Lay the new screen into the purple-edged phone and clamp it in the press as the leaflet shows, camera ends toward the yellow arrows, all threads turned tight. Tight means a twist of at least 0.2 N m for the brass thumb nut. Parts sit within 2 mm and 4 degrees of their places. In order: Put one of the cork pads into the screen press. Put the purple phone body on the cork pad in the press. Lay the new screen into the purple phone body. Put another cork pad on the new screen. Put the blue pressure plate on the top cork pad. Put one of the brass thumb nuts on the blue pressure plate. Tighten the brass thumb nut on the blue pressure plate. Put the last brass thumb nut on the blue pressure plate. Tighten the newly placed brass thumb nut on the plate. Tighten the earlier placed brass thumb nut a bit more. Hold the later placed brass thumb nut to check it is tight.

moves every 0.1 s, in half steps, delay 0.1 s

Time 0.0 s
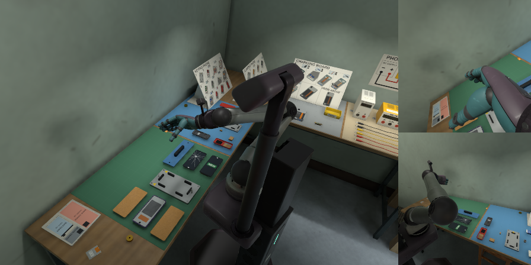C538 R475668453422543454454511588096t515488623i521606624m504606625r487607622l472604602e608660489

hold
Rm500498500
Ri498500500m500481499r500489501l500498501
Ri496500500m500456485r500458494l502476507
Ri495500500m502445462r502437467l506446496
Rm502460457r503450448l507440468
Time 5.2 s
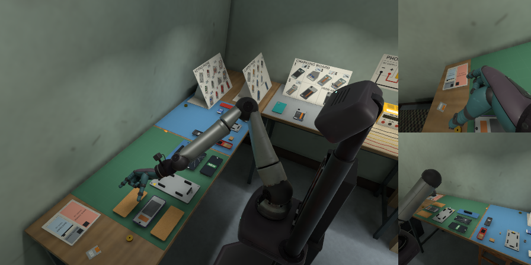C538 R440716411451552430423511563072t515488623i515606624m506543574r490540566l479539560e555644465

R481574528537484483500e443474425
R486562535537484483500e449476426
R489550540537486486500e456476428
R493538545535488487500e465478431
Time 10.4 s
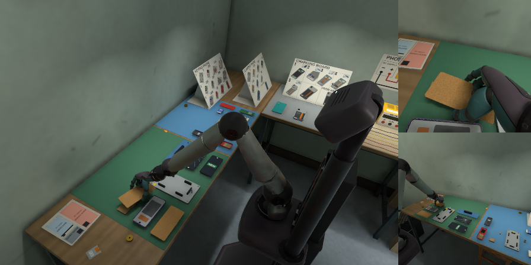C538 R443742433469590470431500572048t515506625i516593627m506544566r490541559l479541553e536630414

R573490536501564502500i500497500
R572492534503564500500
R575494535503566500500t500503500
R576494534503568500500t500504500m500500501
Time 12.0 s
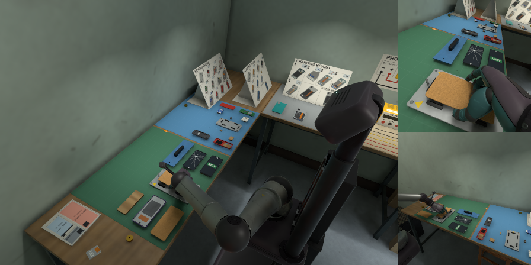C538 R483746454463590522550499587047t514507624i515592626m506544566r490542559l479541553e533674344

hold
R501502502494498499500
R498506504492498499500
R498512504493498500500
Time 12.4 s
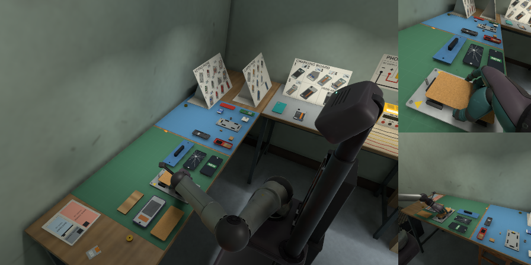C538 R483747454464591521550500587047t514507624i515592626m506544566r490542559l479541553e532672346

R500516503
R501512502
R503506500498500501500
R503502500
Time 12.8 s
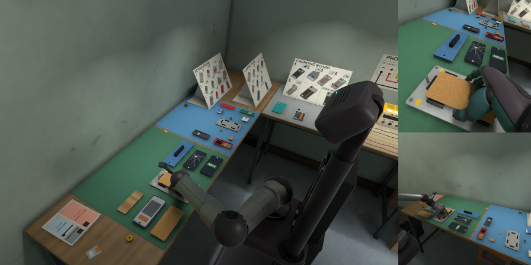C538 R483749454464591518549502587047t514507624i515592626m506544566r490542559l479541553e531672347

hold
hold
hold
Rt500502500i500497500
Rt500501500i500499500
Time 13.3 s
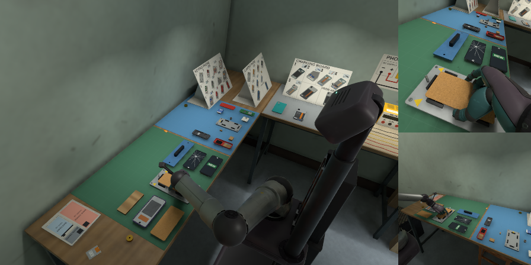C538 R483749454463591518549503587047t514506624i515592626m506544566r490542559l479541553e531672347

Rt500498500i500502500
Rt500496500i500504500
hold
Rt500493500m500500502r500500502l500500501
Ri500499500m500499505l500499504
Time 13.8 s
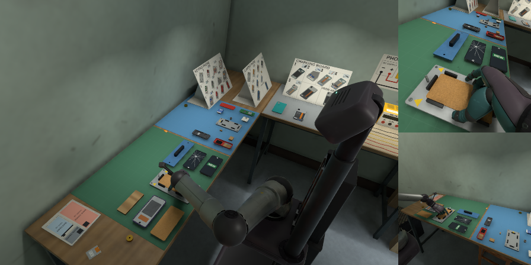C538 R483749454463591518549503587054t514501625i515596626m506544567r490542559l478541553e531672347

Ri500499500m500499505
Rt501498500i500500499m500500505r500500502l501499504
Rm500500503
R499486496500494500500i500501500r500500502l500500502
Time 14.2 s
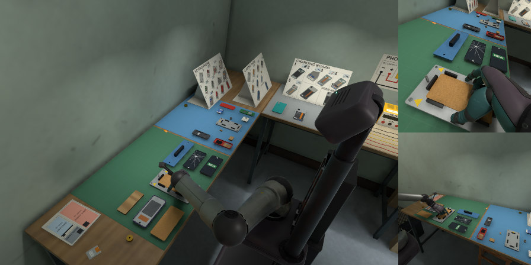C538 R483749454463591518549503587058t515497624i515595625m506544573r490542562l479539558e531672347

R493464487500482500500i500501500m500500501r500500502
R484448475500464500500r500500502l500500501
R474444457502446499500
R463452443503426500500r500499501
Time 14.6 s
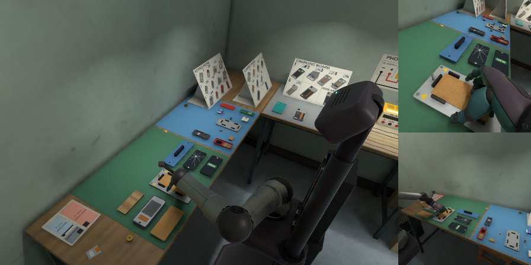C538 R480743450461591511534503594059t515497624i515596625m506544574r490542564l478539559e536662348

R455466431503412500500r500499501
R453480428503408500500
R454488432501412502500r500499501
R457494437501420502500
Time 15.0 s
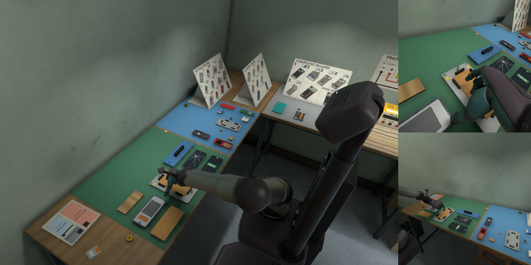C538 R472739438461592493485502599059t515497624i515596625m506544574r490540565l478539559e545638363

R461494442502428503500
R460494445502432503500
R461492447501434504500
R462494448500434503500
